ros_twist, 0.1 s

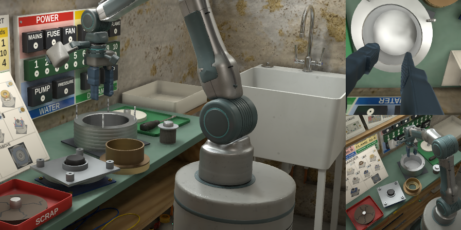R 528 -148 173, 1 1 -100, 38 93 1, 44. Base. Camera -357 1470 632, 34 -90 -27, -93 -36 4

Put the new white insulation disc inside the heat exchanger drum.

twist: {linear: {x: 0.031, y: -0.252, z: -0.001}, angular: {x: 0.00, y: 0.00, z: 0.00}}
gripper: {position: 0.044}
cmd_vel: {linear: {x: 0.000, y: 0.000}, angular: {z: 0.00}}
